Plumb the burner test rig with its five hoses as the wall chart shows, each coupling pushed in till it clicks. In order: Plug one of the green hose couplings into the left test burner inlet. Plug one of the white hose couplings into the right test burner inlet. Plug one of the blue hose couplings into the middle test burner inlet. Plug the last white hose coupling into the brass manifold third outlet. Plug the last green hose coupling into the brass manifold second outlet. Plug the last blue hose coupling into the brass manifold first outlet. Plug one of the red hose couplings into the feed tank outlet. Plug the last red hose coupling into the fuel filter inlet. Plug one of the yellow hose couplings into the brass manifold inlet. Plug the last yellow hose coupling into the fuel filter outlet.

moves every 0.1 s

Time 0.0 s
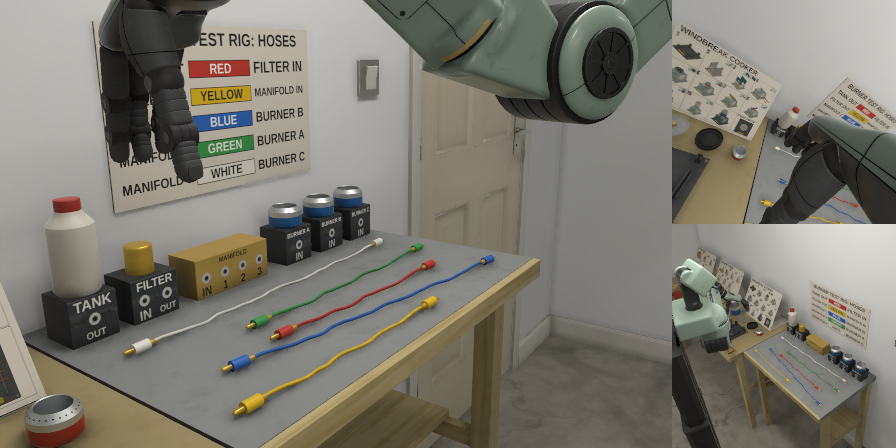C514 R463511377500600500440500580115t519487648i527625649m505626650r484626645e552495391

hold
Rm500498500
Ri497500500m500477498r500488501
Ri495500500m501448482r500451492
Ri493500499m502435455r502429465
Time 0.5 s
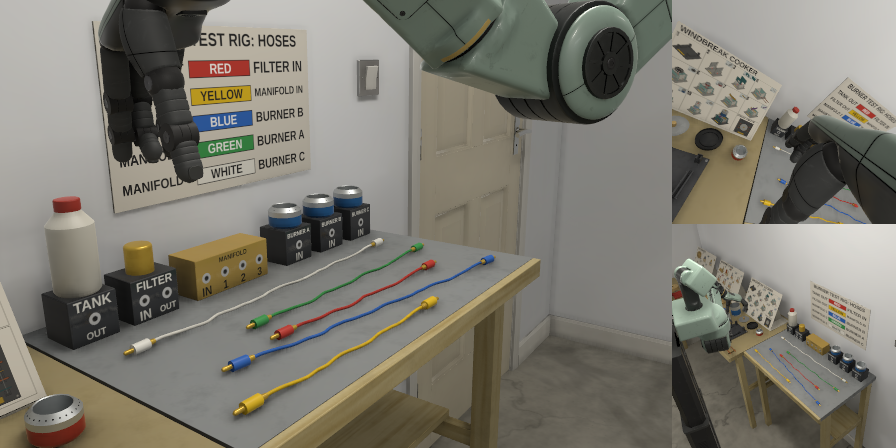C514 R463511377500600500440500580099t519487648i524624649m506587641r483594644e552495391

Rm502452449r503439437
Rm502479463r503471444
hold
Rm501498492r500500491
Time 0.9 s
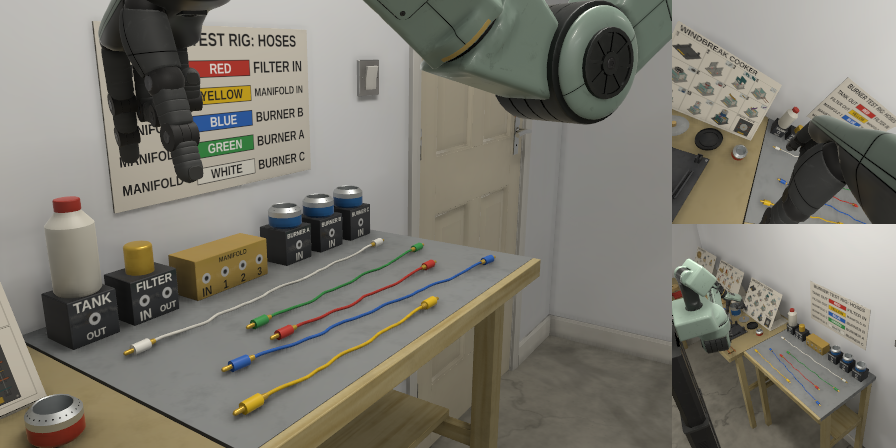C514 R463511377500600500440500580081t520487647i520621650m508553595r486549581e552495391

Ri499500500m500499494
R500500500500500503500t500503501i500497500
R501500500501500507500t500507501i500494500
R510503509502501509500t500510501i500491500
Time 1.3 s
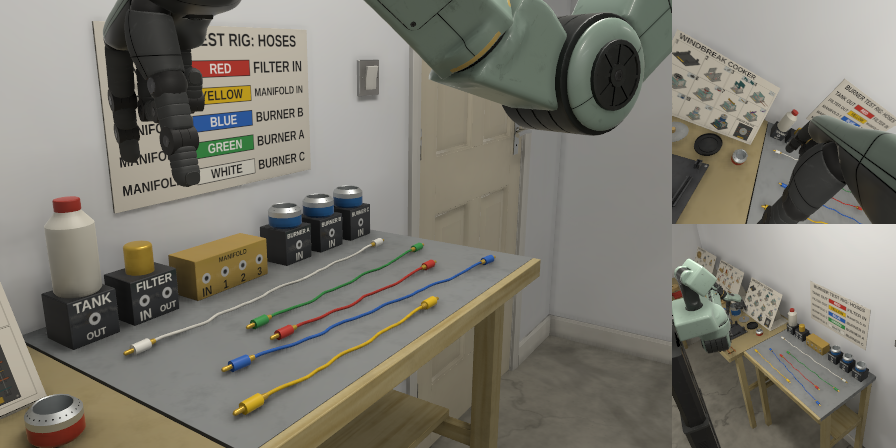C514 R463511378493600501441495580073t520492649i520615650m508552589r487548580e553497391

R522508522502502509500t500511501i500491500
R532512533501503508500t500511500i500490500
R538515540501504506500t500511500i500489498
R542517544501505504500t500510500i500489492
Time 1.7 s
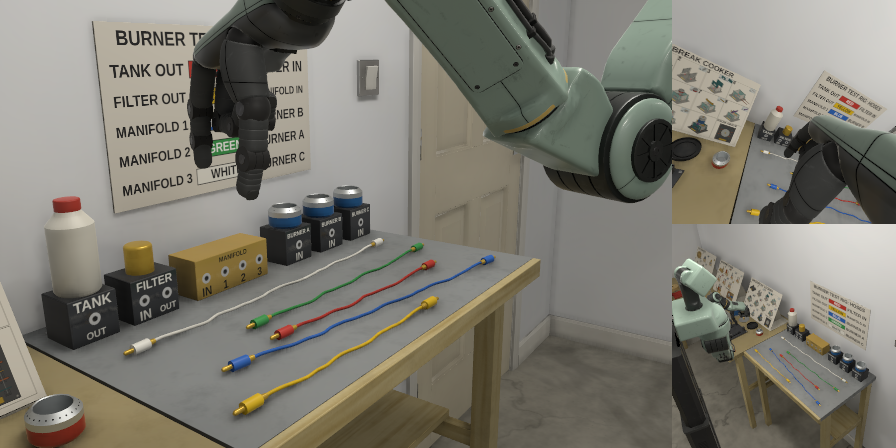C514 R478516393482598503445487583052t520506649i520602649m508552589r487548580e567514399

R544517546501505503500t500508497i501490486
R544517546502505503500t500509491i502491483
R543517545502505502500t501510485i502491488
R543517545501506501500t502510483i501496494
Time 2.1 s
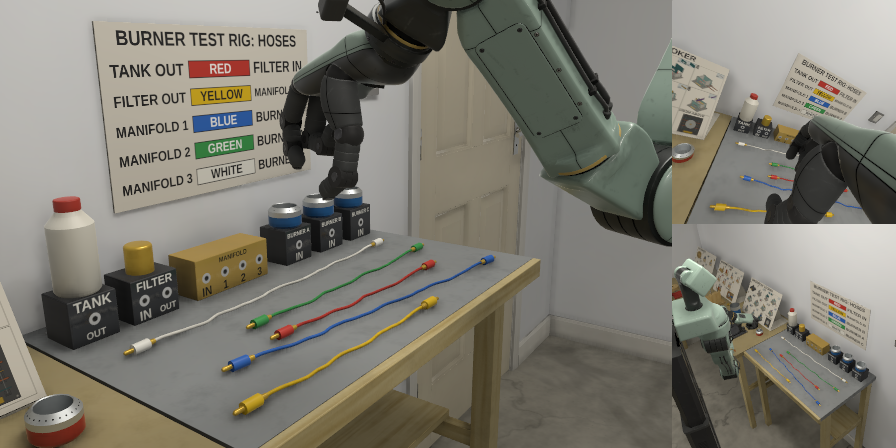C514 R497523413477597506452484586033t521518638i522589631m508552589r487548580e585529411

R543517545501507501500t502509488i501496499
R543517545501507501500t501505494i500498500
R543517545501508500500t500503498
R544517545501509500500
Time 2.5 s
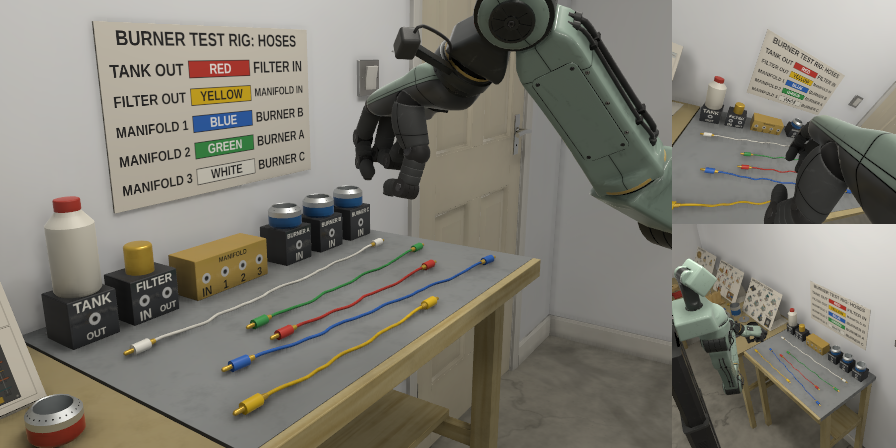C514 R516531433476597509462483591025t522525629i522586631m508552589r487548580e604537422

R543517545501511499500t500501500
R543517545501512499500t500501500
R543516544500513499500
R542516544500514498500
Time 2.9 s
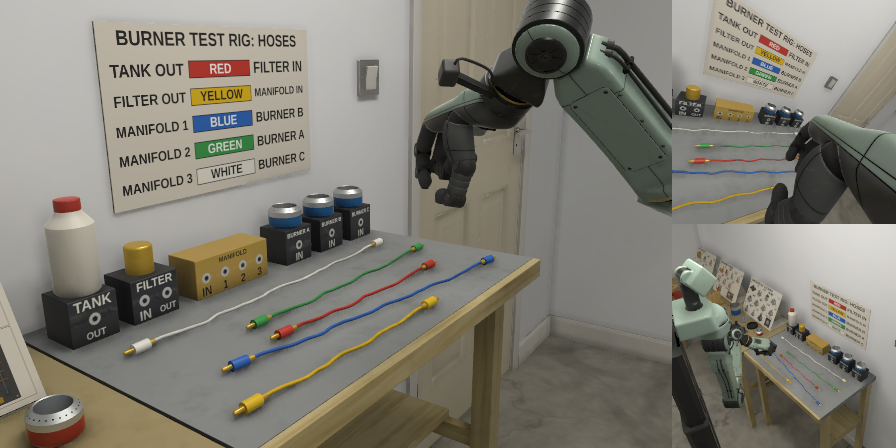C514 R535538452478597512479483596024t522526629i522586631m508552589r487548580e623539430

R541516543500514498500
R541516543500515498500
R541516542500517497500
R541516541499517497500
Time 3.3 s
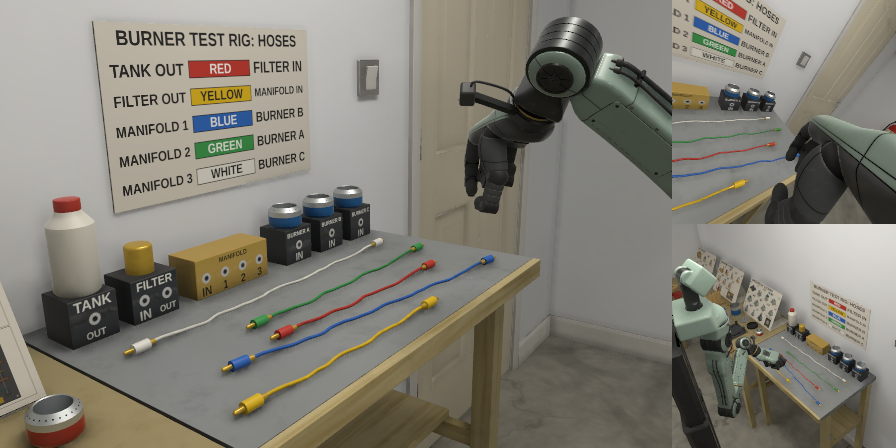C514 R553545471484598514501486599024t522526629i522586631m508552589r487548580e638539431

R538515540498517497500
R537514539497517497500
R535513537497517496500
R534513536498517496500
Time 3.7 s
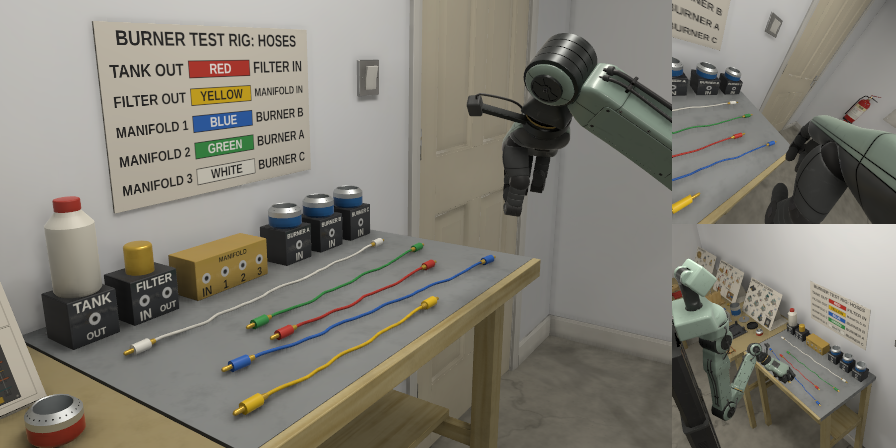C514 R569551488492599512525491596024t522526629i522586631m508552589r487548580e642538426

R534513536498517497500
R534513536498517498500
R533513535498517498500
R534513535497517498500
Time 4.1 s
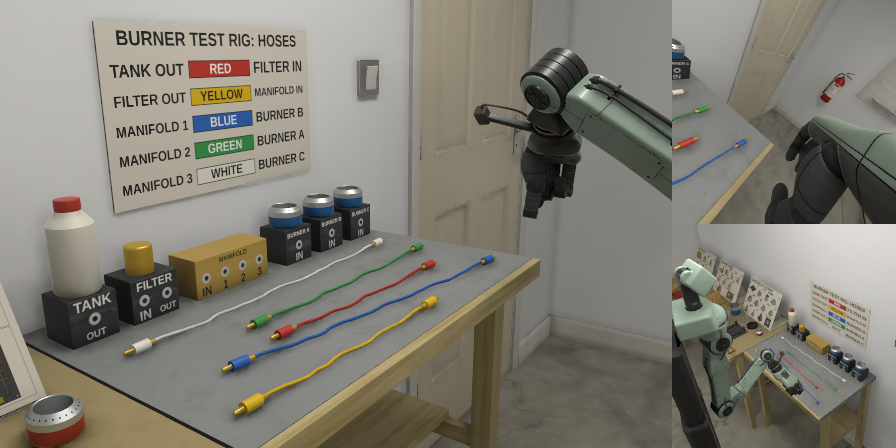C514 R585557503497600508548495587024t522526629i522586631m508552589r487548580e638538422

R533513535497516498500
R531512534498515498500
R525510527497513498500
R516505517496508499500
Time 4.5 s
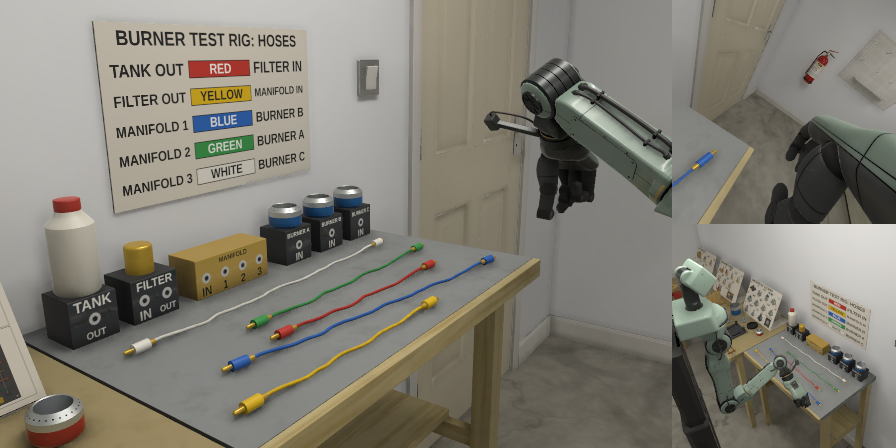C514 R597562515499600502565499576024t522526629i522586631m508552589r487548580e630539425

R507502508497503499500
R502501503499501499500
hold
hold
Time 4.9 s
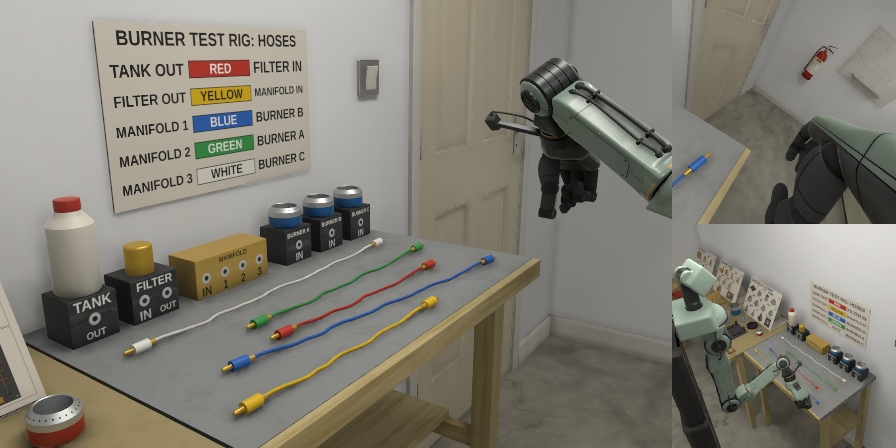C514 R598562517500600500566500575024t522526629i522586631m508552589r487548580e628539428

hold
R500500500 B500500503
B499500510
B498500518
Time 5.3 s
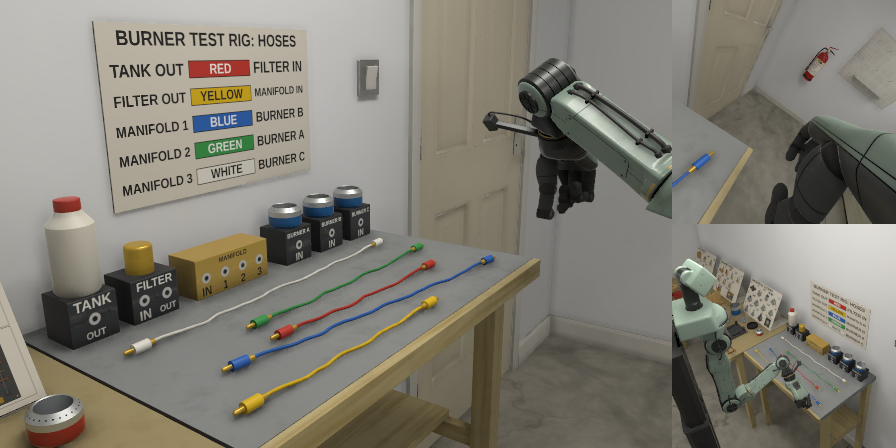C514 R596562516500600500564500577024t522526629i522586631m508552589r487548580e628539427

B497500525
B496500532
B495500539
R499500499 B495500545
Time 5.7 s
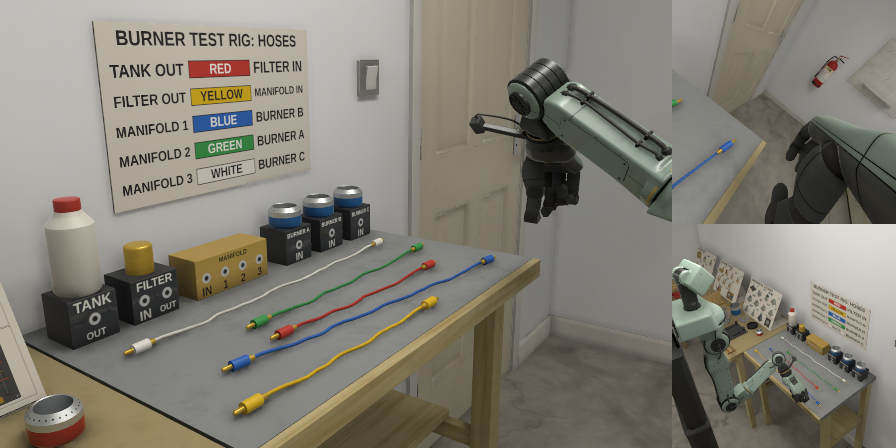C514 R587562509500600500556500583024t522526629i522586631m508552589r487548580e628539425

B494500549
B493500554
B493500559
B493500562
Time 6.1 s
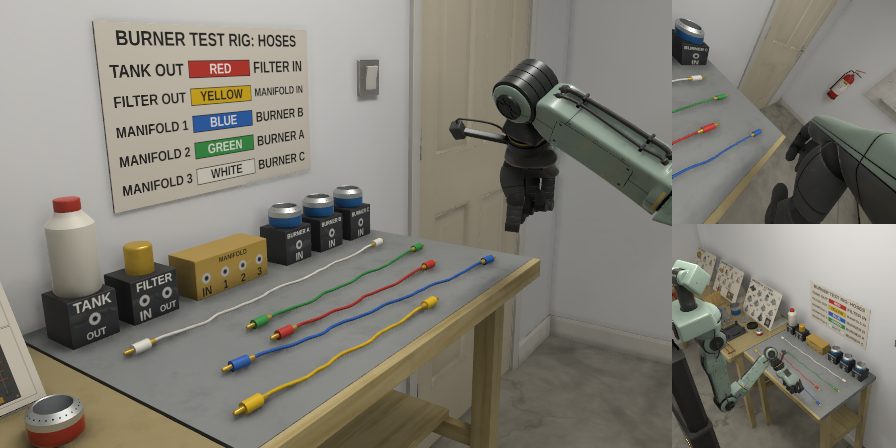C514 R573562496500600500541500591024t522526629i522586631m508552589r487548580e629539421

B492500564
B492499566
B492499567
B492499566
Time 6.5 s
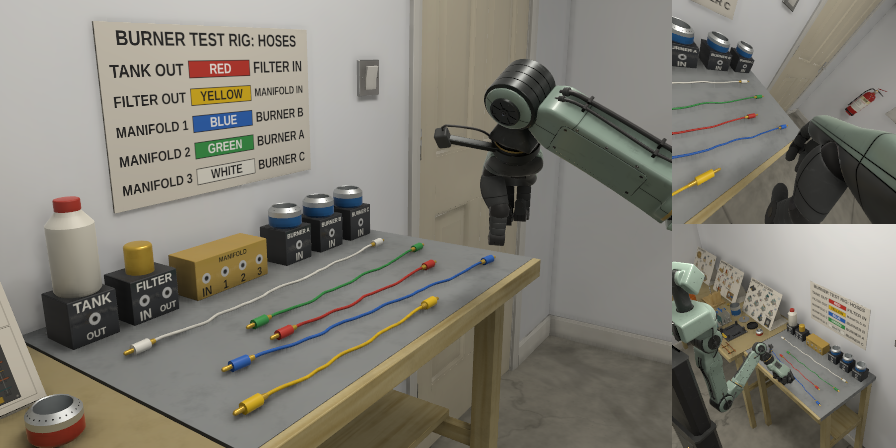C514 R560562479500600500521500598024t522526629i522586631m508552589r487548580e630539417

B492499565
B493499563
B493499560
B493499557
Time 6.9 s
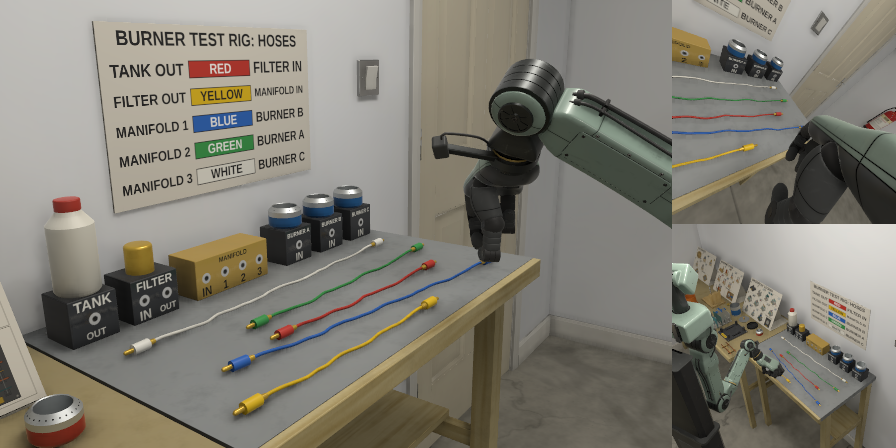C514 R552562460500600500502500600024t522526629i522586631m508552589r487548580e632539412

B493500553
B494500548
B495500543
B496500537
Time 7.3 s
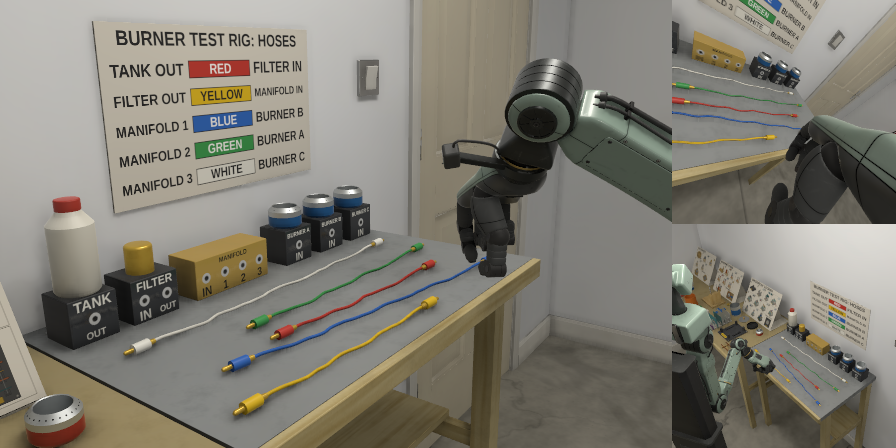C514 R548562446500600500488500599024t522526629i522586631m508552589r487548580e634539410

B497500530
R500500501 B497500523
B498500516
B499500508
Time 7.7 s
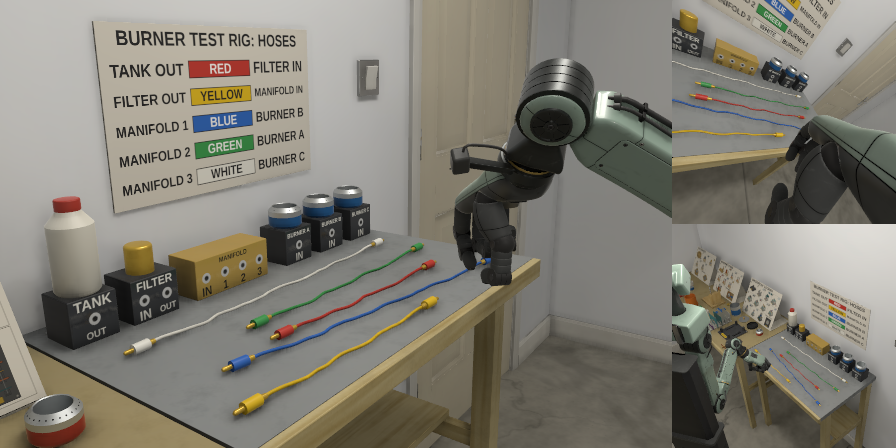C514 R547562439500600500482500598024t522526629i522586631m508552589r487548580e635539408

R500500501 B503500502
B510500499
B521500497
B532500496
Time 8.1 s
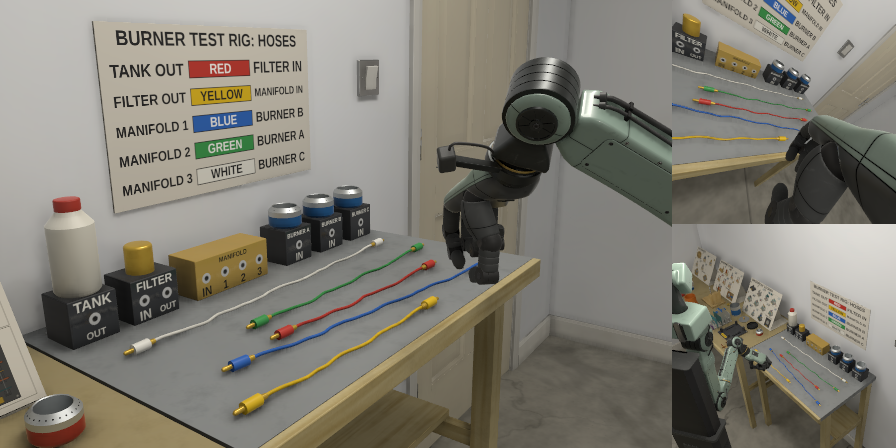C514 R541561440499600500482500598024t522526629i522586631m508552589r487548580e631539408

B541500495
B548499494
B554499493
B556500495
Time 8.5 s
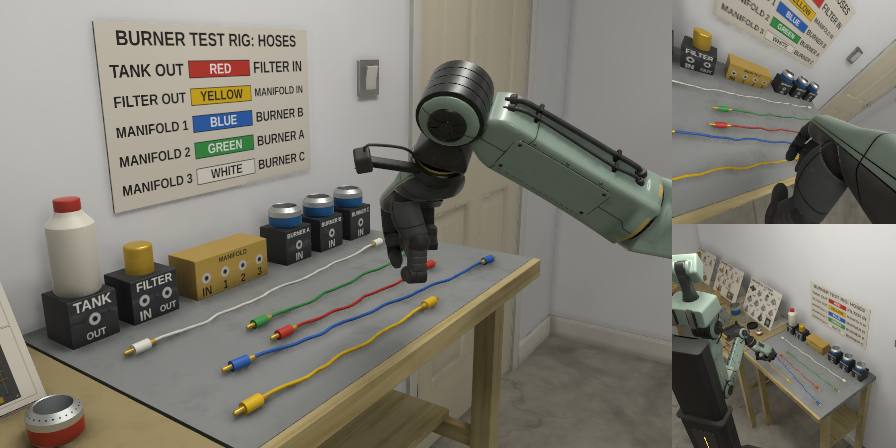C514 R519562443500600500484500599024t522526629i522586631m508552589r487548580e610539409

B556500496
B554500494
B550499494
B543500494
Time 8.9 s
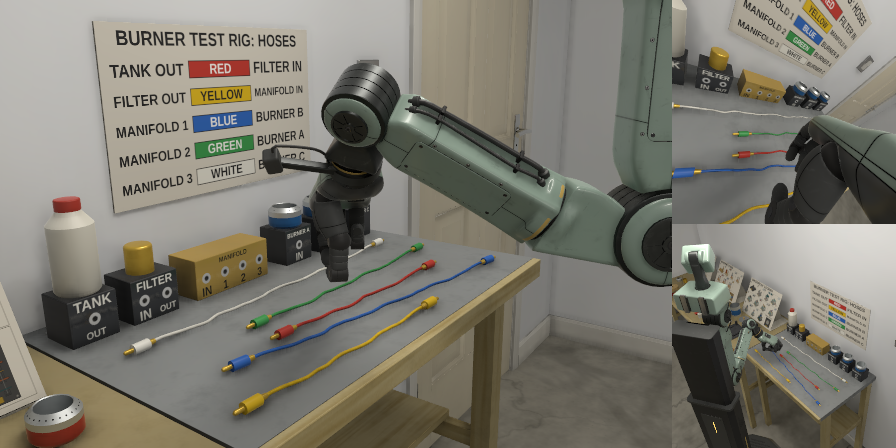C514 R496562446500600500486500599024t522526629i522586631m508552589r487548580e586539411

B535500497
B525500498
B514500498
hold
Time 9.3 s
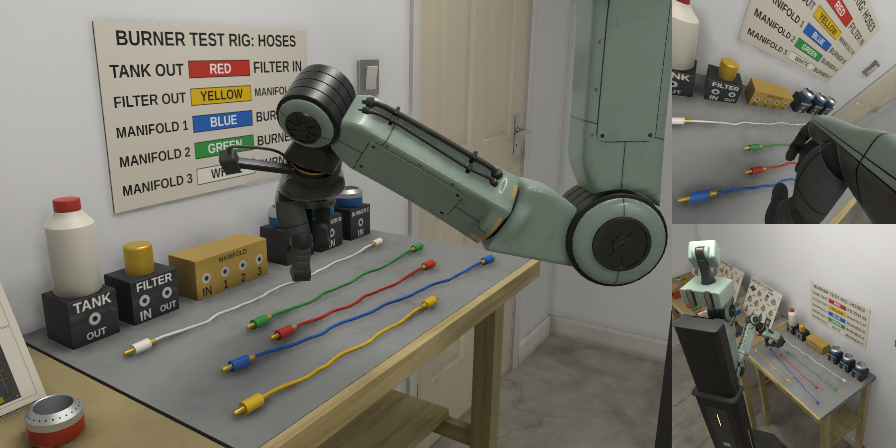C514 R487562447500600500486500599024t522526629i522586631m508552589r487548580e574539412

hold
hold
hold
hold
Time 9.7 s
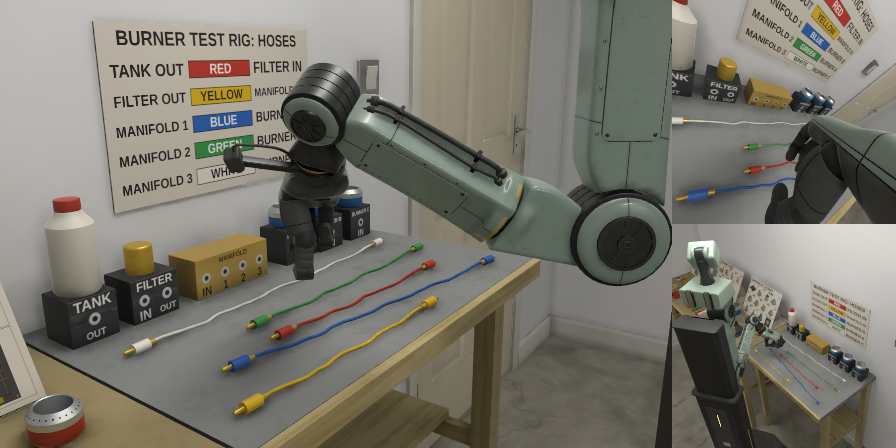C514 R488562447500600500486500599024t522526629i522586631m508552589r487548580e575539412

hold
hold
hold
R504501507500504501500t500503500i500497500
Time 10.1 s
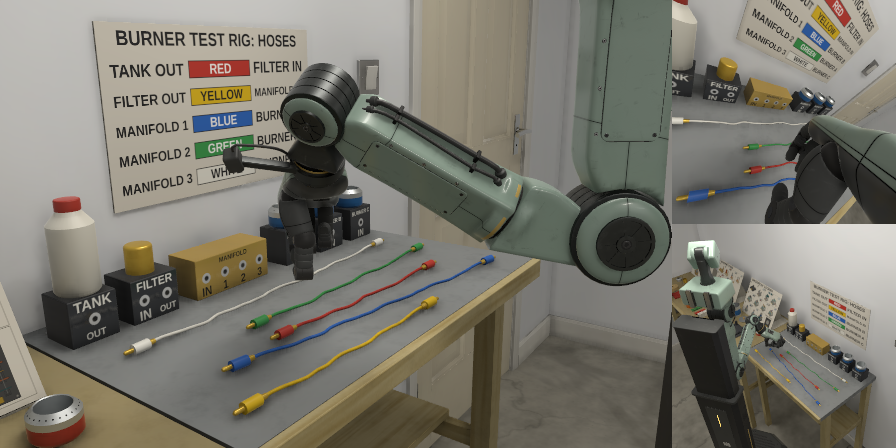C514 R488562448499600500487500599024t522526629i522586631m508552589r487548580e575539412

R507503515500508501500t500502499i500497499r500500499
R512504525500514501500t501511497i502490496m500500498r500500497
R517505534500519502500t500502500i500498500m500501500r500500499
R520506539501522503500t500503500i500497500
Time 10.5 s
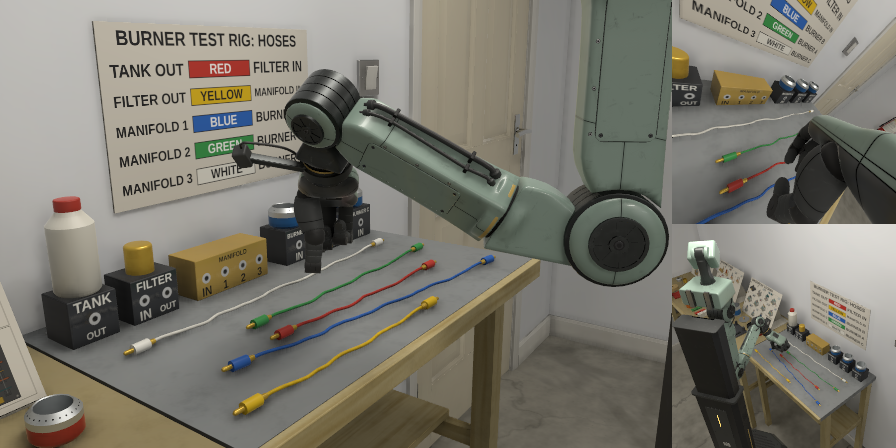C514 R494564460496600500511501599014t522533628i523580629m508553589r487548578e574539411

R521507540502523503500t501509497i502490497m500500498r500500498
R521507540502523502500t500499501i500501501m500500501r500500501
R520507541502523502500t500497501
R520506541502523502500m500500502
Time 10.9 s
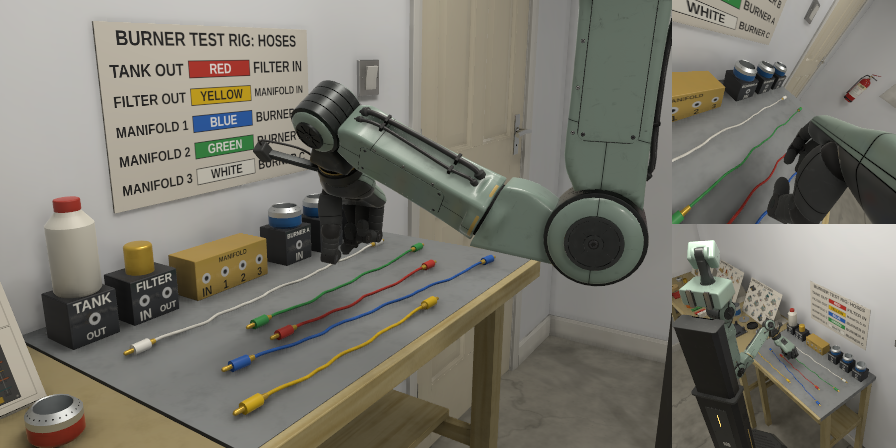C514 R503567478492600503544501590014t522533628i523580630m508553589r487548579e571539412

R520506541502523501500
R520506541503523501500
R520506541503523501500
R520506541503523501500
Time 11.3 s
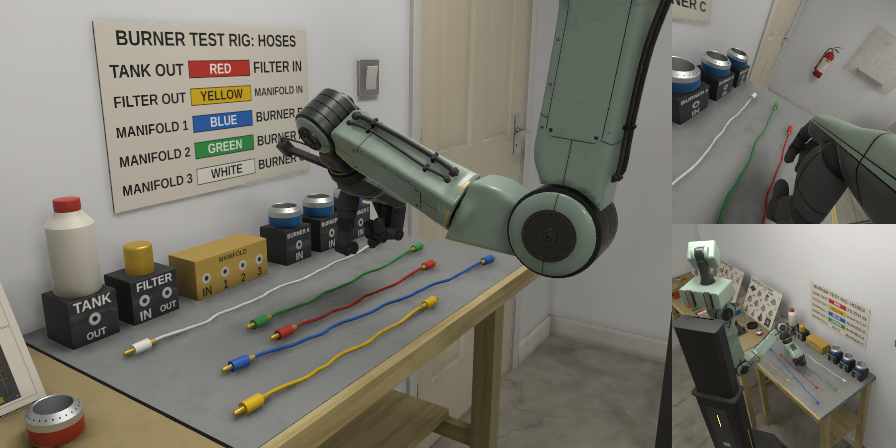C514 R511570494492599507569501572016t522531629i523581631m508553590r487548580e564539417

R519506541502523500500
R519507541502523500500
R520507542502523499500
R520506542502523499500
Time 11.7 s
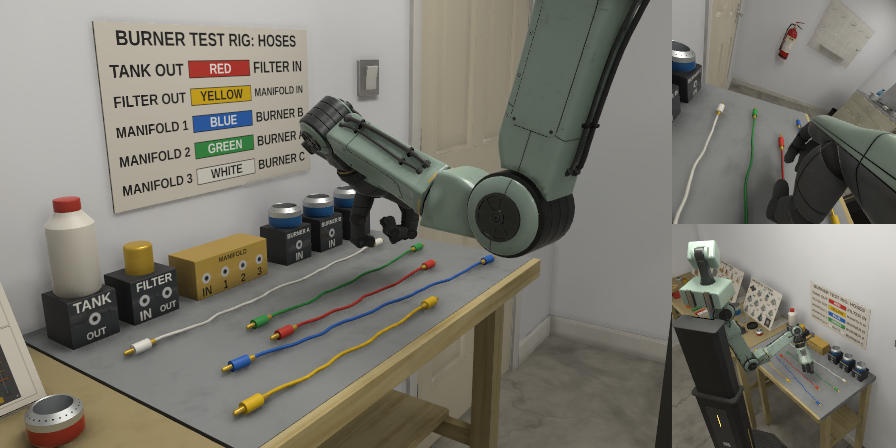C514 R521573515495599512592500540016t522531629i523581631m508553590r487548580e555537428

R519505541502523499500
R519506541502523499500
R519506542501523500500
R519507541501522500500
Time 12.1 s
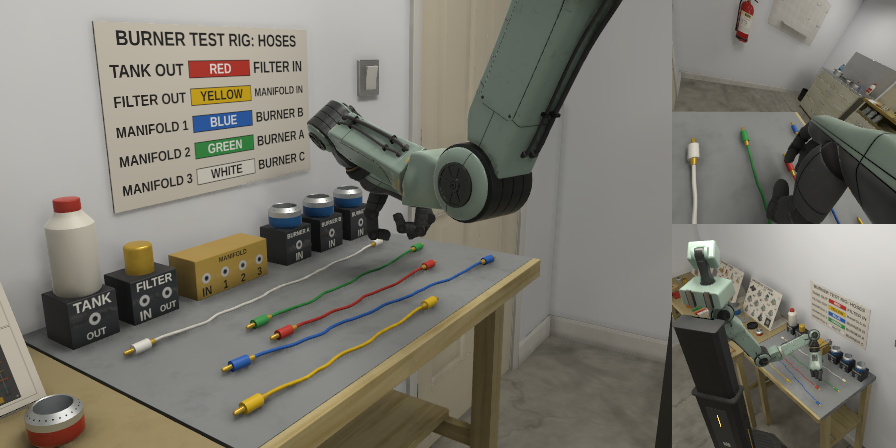C514 R530576533500599514600499505016t522531629i523581631m508553590r487548580e547531446

R519507539501521499500
R517508535501519499500
R514508531501517500500
R510508522501512500500
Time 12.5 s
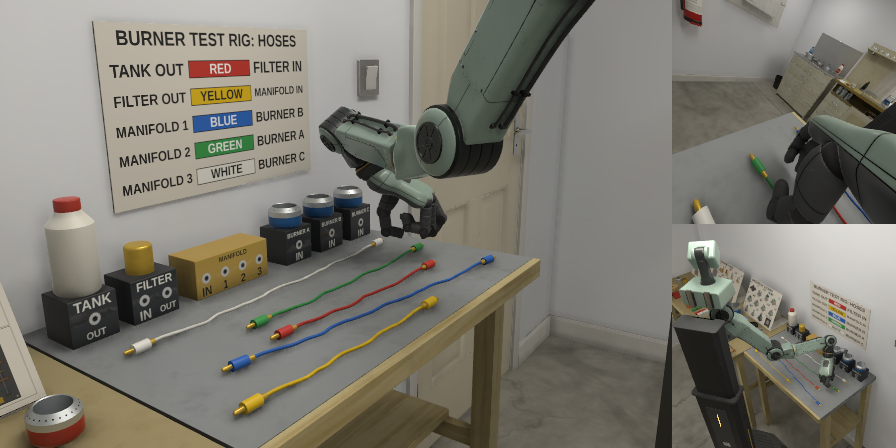C514 R537580548505599514597498477016t522531629i523581631m508553590r487548580e543520465

R507508513501507500500
R504506506501504500500
R501502502
hold
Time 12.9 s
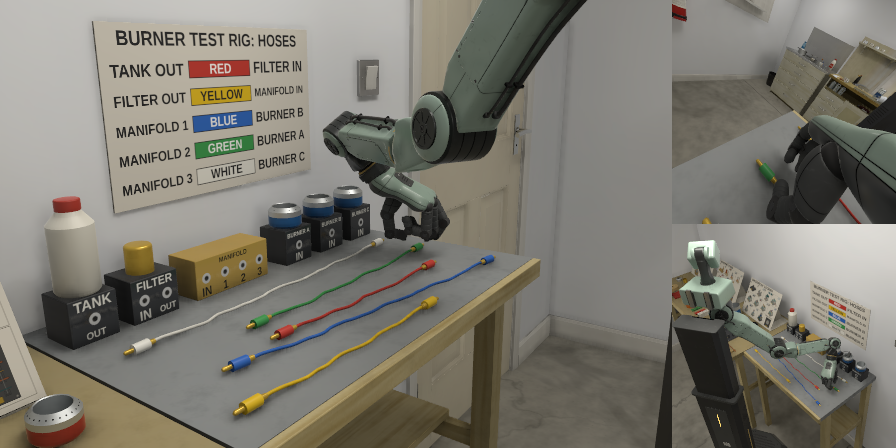C514 R538582551506599515596498472016t522531629i523581631m508553590r487548580e542516470

hold
R500503504500502500500t500501500
R501505509500504500500
R501510510500505500500
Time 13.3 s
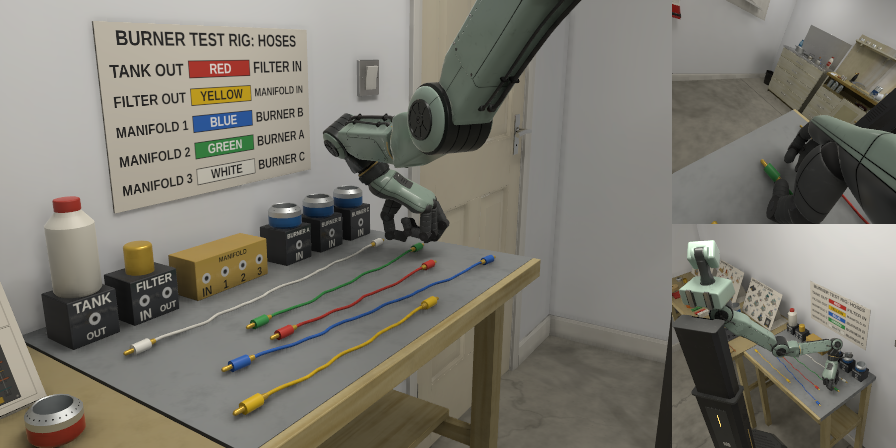C514 R539584553507599514595498468016t522532629i523581631m508553590r487548580e541513473

R501515510500505500500
R502514506500504500500
R501510502
R500507499
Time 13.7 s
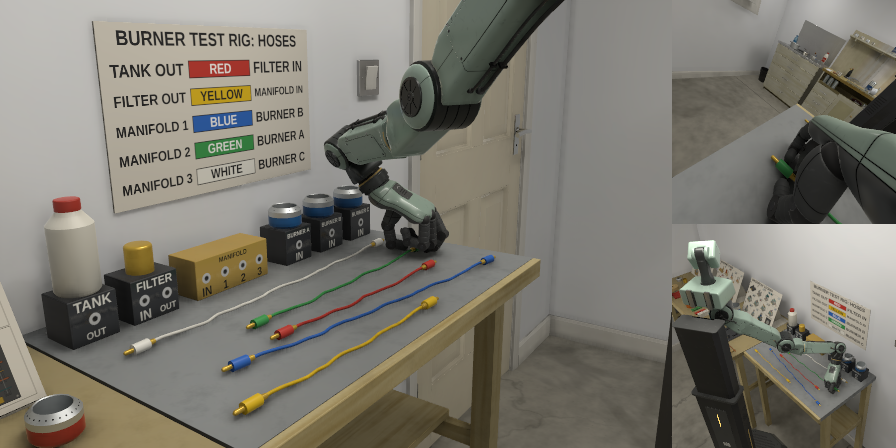C514 R539590555507599514593498464015t522533628i523581631m508553590r487548580e539506481

R500504499
Rt500499501
hold
hold
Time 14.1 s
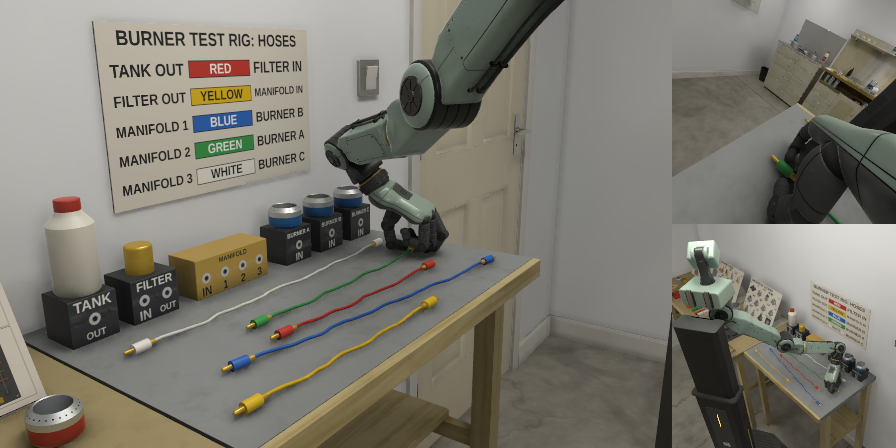C514 R539590555507599514593499464015t523533628i523581630m508553590r487548580e539506481

R500502499t500501501i500497500
R500500499t499504501i500495500
R500499500
R501500500500501500500t500504500i501495500
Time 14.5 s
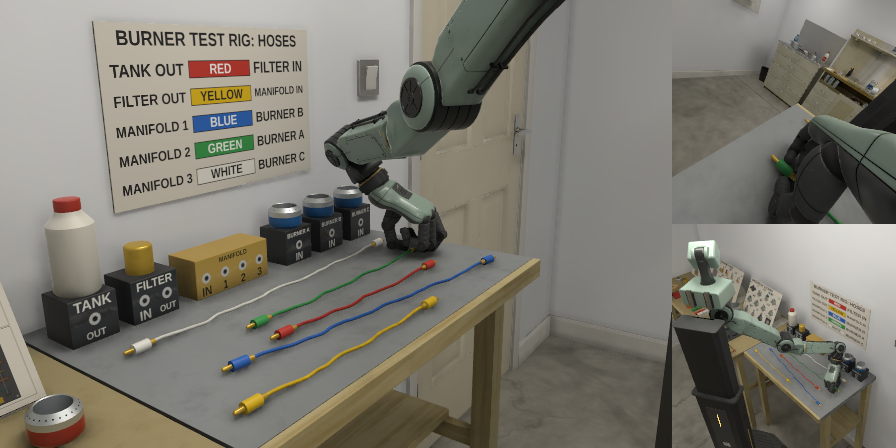C514 R539589555507599514593499464010t522536629i523577630m508553590r487548580e539506481

R501500499t500502500i500495500
hold
R500500500500501499500t500502500i500495500
Rt500502500i501495500
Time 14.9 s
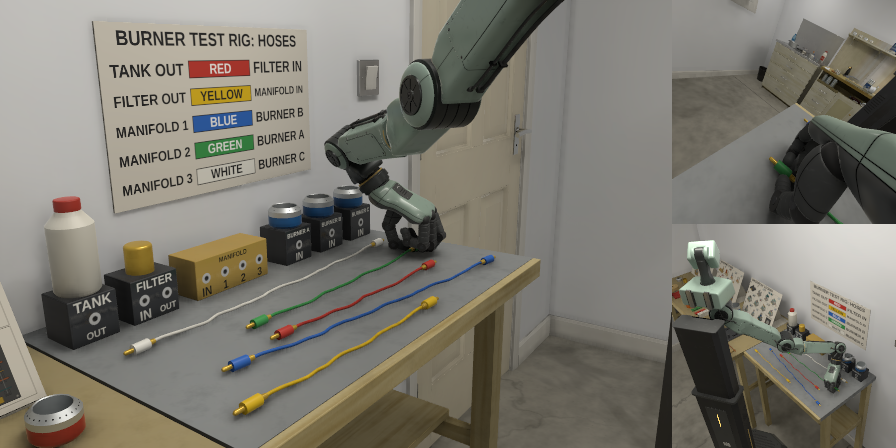C514 R539589555508599514593498462005t522538628i524572631m508553590r487548580e539505481

Rt500502500i501495500
R500498499t501502499i501496498
R500491499t501512494i502488493m500500497r500500497
R500484499t503522488i504481487m500500496r500500496
